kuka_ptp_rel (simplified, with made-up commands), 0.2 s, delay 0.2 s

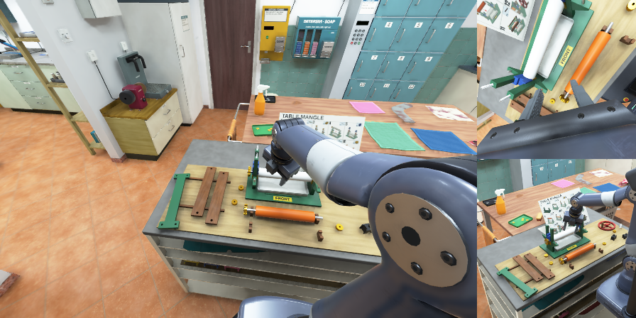R joints -15 12 95 -5 57 -116, 474 95 204, 29 1 -96, -70 -69 -21, 56. Torso joints 488. Base. Camera 23 165 662, 75 10 -66, 14 -99 0

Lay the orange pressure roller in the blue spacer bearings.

PTP_REL {A1 2.63, A2 3.95, A3 1.75, A4 1.71, A5 0.26, A6 12.22}
